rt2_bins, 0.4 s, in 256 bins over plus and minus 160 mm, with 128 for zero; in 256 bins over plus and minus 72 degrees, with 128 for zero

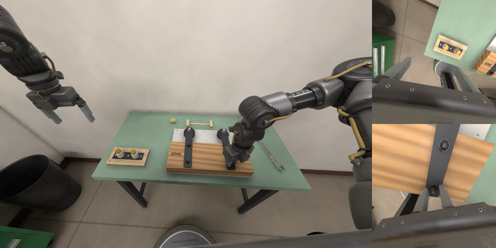R 397 -236 936, 0 0 -100, 31 -95 0, 27. L 504 383 1145, 0 0 -100, 0 -100 0, 110. Base. Camera 132 -6 1456, 71 -5 -70, -7 -100 0

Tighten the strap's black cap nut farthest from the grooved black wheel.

0 128 129 128 128 128 182 192 128 128 128 128 128 128 0 128 128 128
